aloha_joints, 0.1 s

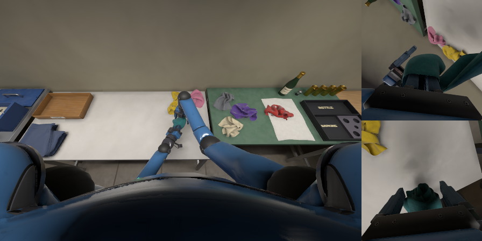R joints -22 29 67 5 -101 -132, 547 -10 180, -10 4 -99, -42 -91 0, 90. L joints -27 -13 88 -162 -6 -159, 508 5 195, 89 -42 -15, 25 75 -62, 19. Torso joints 841. Base. Head 0 60. Camera 97 0 950, 50 0 -87, 0 -100 0
[-0.472, -0.219, 1.543, -2.819, -0.098, -2.783, 0.20, -0.380, 0.504, 1.175, 0.079, -1.755, -2.311, 0.95, 0.841, 0.000, 0.000, 0.000, 0.001, 1.048]

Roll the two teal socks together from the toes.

[-0.472, -0.219, 1.543, -2.820, -0.098, -2.782, 0.21, -0.380, 0.504, 1.175, 0.079, -1.755, -2.312, 0.95, 0.841, 0.000, 0.000, 0.000, 0.000, 1.048]
